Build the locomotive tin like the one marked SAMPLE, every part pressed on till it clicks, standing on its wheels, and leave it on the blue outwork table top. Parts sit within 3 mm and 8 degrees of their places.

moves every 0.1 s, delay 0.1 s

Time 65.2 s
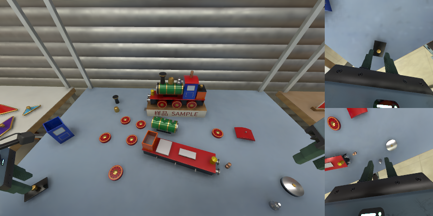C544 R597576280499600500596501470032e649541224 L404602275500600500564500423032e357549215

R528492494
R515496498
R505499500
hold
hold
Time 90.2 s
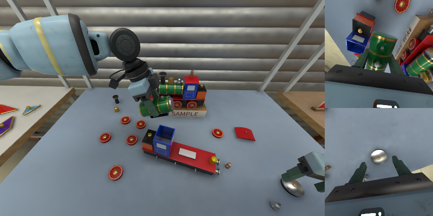C544 R609605276499600500596501470074e650547210 L499572325541591492513503599054e410522291

L489480490497497489500
L495491495
hold
L501500500500500500500
hold
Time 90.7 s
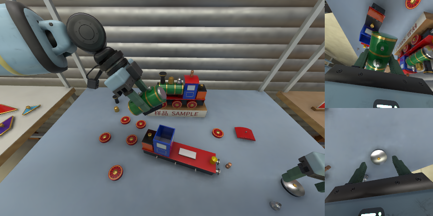C544 R609605276499600500595501470074e650547210 L493562321556582491508506599054e398524286

hold
hold
R499509500
R499518499
R499520499
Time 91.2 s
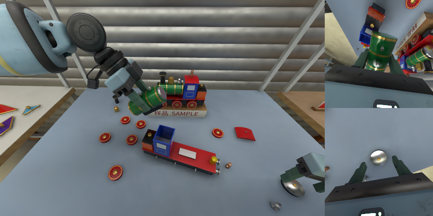C544 R609606276500600500595500470074e650547210 L494562321557582491508506599054e398524286

R500517500
R500510500
hold
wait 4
R500499500
hold
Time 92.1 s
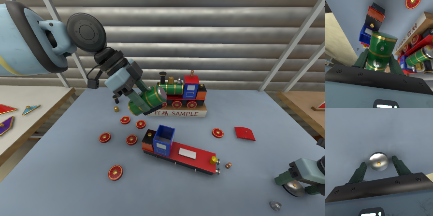C544 R609613276499600500595501470074e650548211 L494562321557582491508506600054e398524286

hold
hold
R500500500500500499460
R500500500500500499460
R500500500500500500460
R500500500500500500460
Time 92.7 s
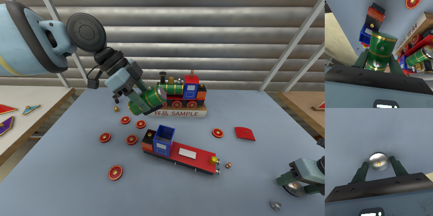C544 R609613276500600500595500470057e650548211 L494562321557582491508506599054e398524286

R500500500500500500490
R500500500500499500490
R500500500500500500490
hold
hold
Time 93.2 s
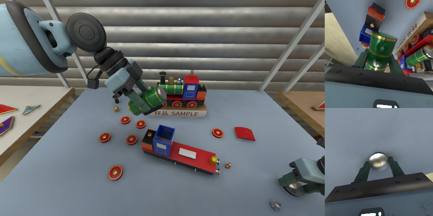C544 R609613276500600500595500470054e650548211 L494562321557582491508506600054e398524286

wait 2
R496490502500499502500
R489478505500499504500
R475471511500498508500
R462469517501497511500
R455468521501496513500
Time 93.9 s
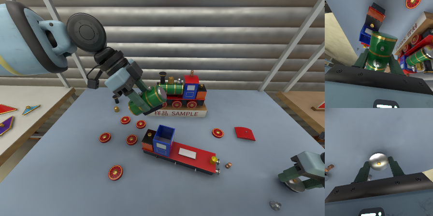C544 R603605278494600500596506472054e650547214 L494562321557582491508506600054e398524286

R453467522501496514500
R452467523502497514500e494486534 Le500500500
R452468522502497514500e493485533
R452468522502497514500e491485532
R452469522502496514500
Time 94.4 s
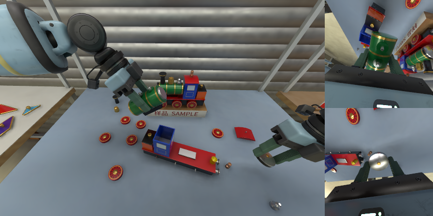C544 R578587290469595501593530479054e647540232 L494563321557582491508506600054e398524286

R452469523503496514500
R452469523503497514500
R451468522503497514500
R451468522503497514500e482490531
R452469523503497514500e480489530
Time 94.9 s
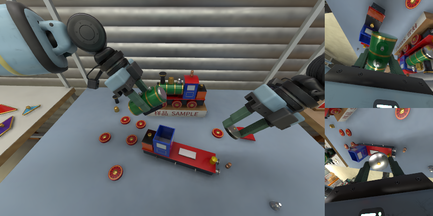C544 R551570302446584502583554487054e640534251 L494562321556582491508506600054e398524286

R451470523503498514500
R451471522504498514500
R451471522504498514500
R453473521504498513500e475499527
R457478518504498512500e476498523
